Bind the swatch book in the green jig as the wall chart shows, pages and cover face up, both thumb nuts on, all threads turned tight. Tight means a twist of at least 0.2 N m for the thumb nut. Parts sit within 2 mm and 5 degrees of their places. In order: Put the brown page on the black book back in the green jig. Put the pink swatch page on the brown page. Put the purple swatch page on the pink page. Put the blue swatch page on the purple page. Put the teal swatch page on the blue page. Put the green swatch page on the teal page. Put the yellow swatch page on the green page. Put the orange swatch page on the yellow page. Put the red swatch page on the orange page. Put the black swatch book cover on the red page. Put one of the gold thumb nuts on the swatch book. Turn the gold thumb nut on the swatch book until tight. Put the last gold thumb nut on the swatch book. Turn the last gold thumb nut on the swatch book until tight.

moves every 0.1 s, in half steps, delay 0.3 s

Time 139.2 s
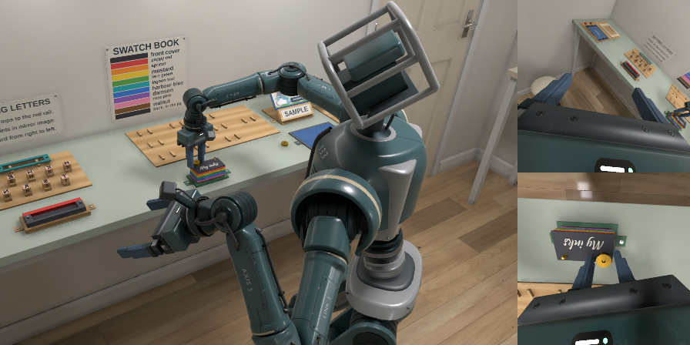C533 R464716597500600500443500418035e535649618 L453652438418547532527483595110e527686387

R500500500500466500500
hold
R500500500500500500477
hold
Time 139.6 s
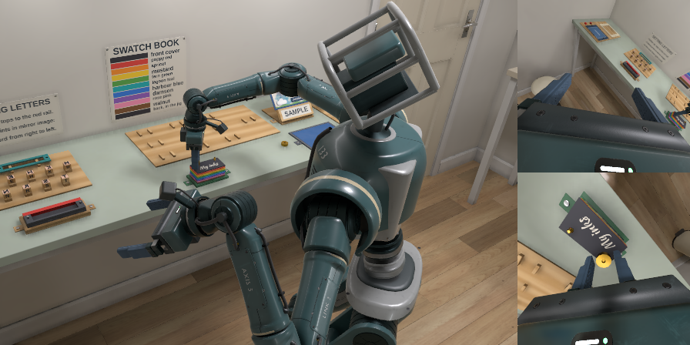C533 R464716597500600500503500400035e535650619 L453652438418547532527483595110e527686387

hold
hold
hold
R500502500500510500500
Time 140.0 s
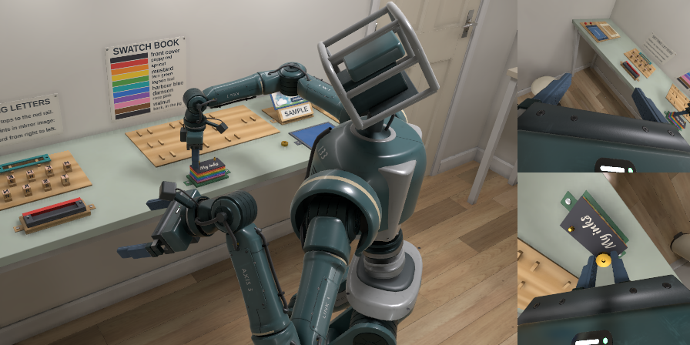C533 R464716597500600500504500400025e535649618 L453652438418547532527483595110e527686387

R500504500500526500500
R500504500502552499500
R500504500502580499500
R500504500500596500500
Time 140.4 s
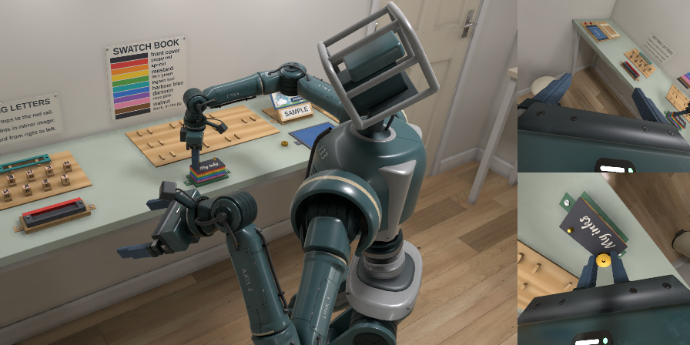C533 R464716597500600500501500400024e535649618 L453652438418547532527483595110e527686387

R500504500502602499500
R500504500502602499500
R500504500502602499500
R500504500503602501500e499488498
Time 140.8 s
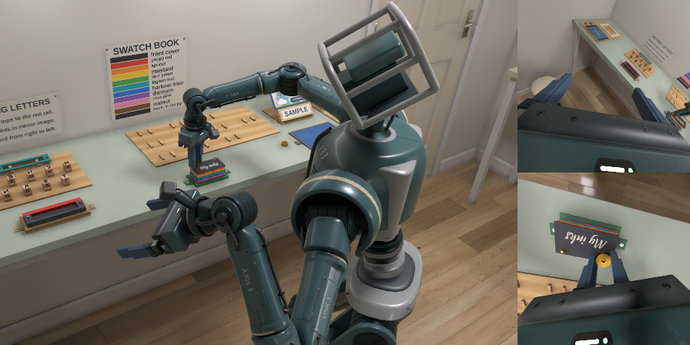C533 R464716597500600500449500414024e535649618 L453652438418547532527483595110e527686387

R500504500503602501500
R500504500502602499500
R500504500500602500500
R500504500500602500500
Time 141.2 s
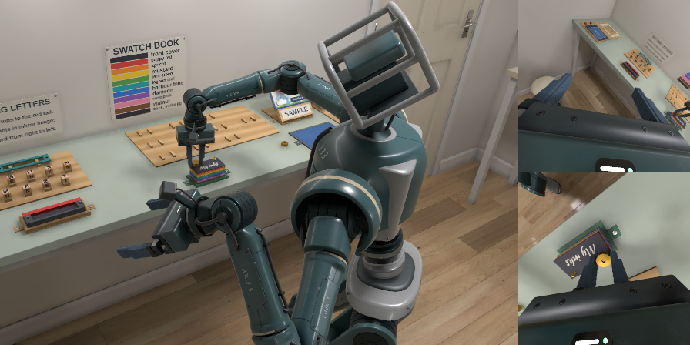C533 R464716597500600500401500484024e534648618 L453652438418547532527483595110e527686387

R500504500502602499500
R499504498502602499500
R500504500502602499500e496488495
R498504501502602499500
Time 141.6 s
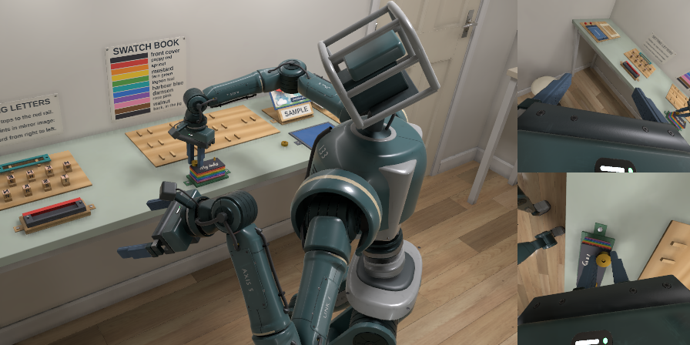C533 R464716597500600500418500558024e535647618 L453652438418547532527483595110e527686387

R498504501502602499500
R498504501503600501500
R500504500503600501500
R498504501503576501500
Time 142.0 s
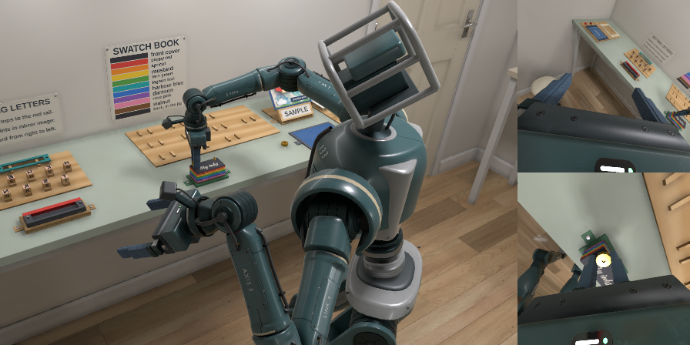C533 R464716597500600500482500598024e534645617 L453652438418547532527483595110e528686387

R498504501500536500500
R498504501500510500500
hold
hold
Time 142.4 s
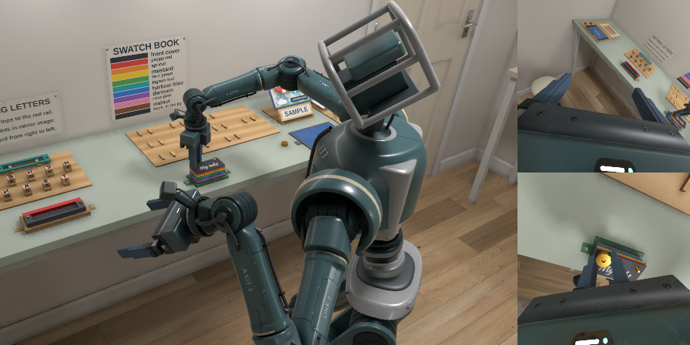C533 R464716597500600500539500592024e534644617 L453652438418547532527483595110e528686387

R500504500500516500500
R500504500500536500500
R500504500500550500500
R500500500500496500500
hold
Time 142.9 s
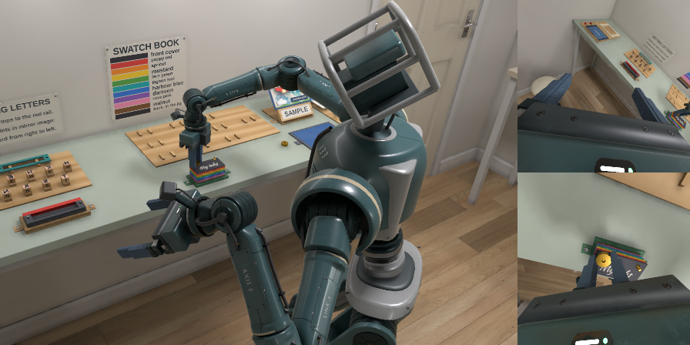C533 R464716597500600500544500590024e534644617 L453652438418547532527483595110e528686387

hold
hold
hold
R500500500500500500522
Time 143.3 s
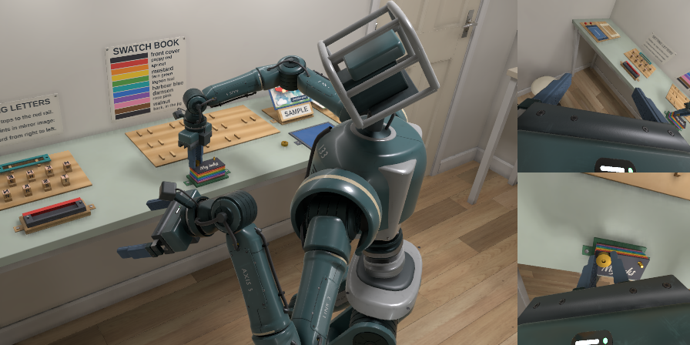C533 R464716596500600500552500585024e534644617 L452652438418547532527483595110e528686387

hold
hold
hold
R500498500500500500506
R503484503
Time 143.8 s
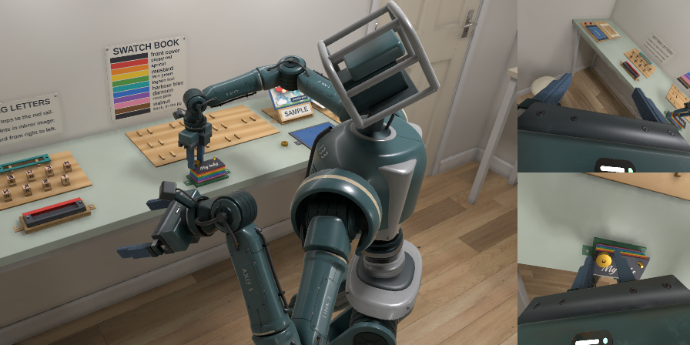C533 R464716596500600500552500585041e534644617 L453652438418547532527483595110e528686387

R506464506
R521454521503502501500
R543458537506506505500
R561474554509510508500
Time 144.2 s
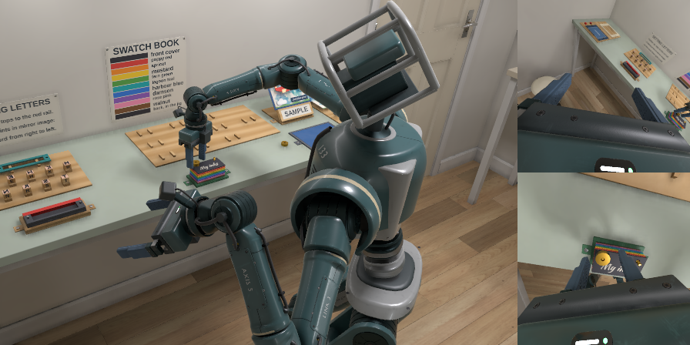C533 R464713597500600500552500585052e534643617 L452652438418547532527483595110e528686387

R573490565509512510500
R576498568512516511500
R576498568512518513500e593490542
R576498568515518514500
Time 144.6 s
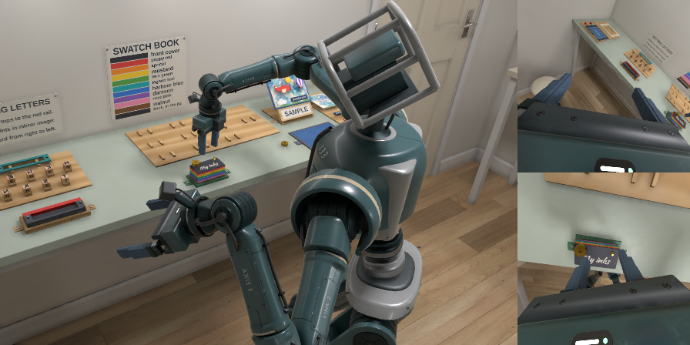C533 R475706606495600505557498582052e545638625 L453652438418547532527483595110e528686387

R576498568515518514500
R575500571515520514500
R575500571515520514500
R576498568514520512500
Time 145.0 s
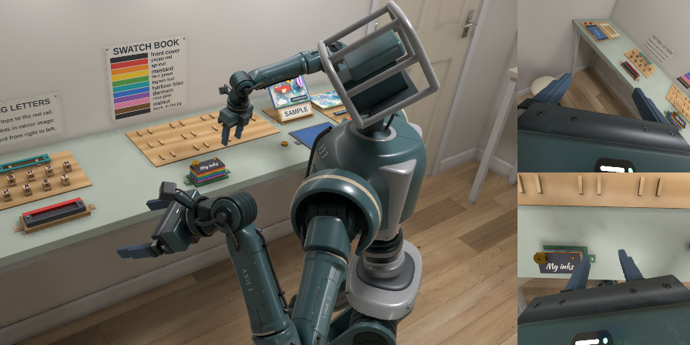C533 R492705621486598517568497574052e567636634 L453652438418547532527483595110e528686387

R579496570516520512500
R577496570516518512500
R577498570514516512500
R578502568512516511500
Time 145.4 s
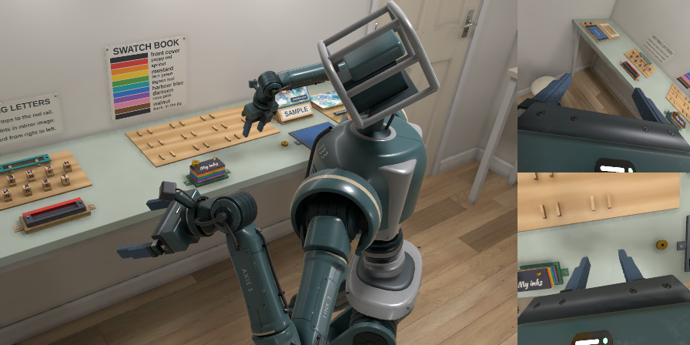C533 R507705635480594528577497563052e590643639 L453652438418547532527483595110e528686387

R577506566509514510500
R561526554508510506500
R543550537506506505500
R522554518
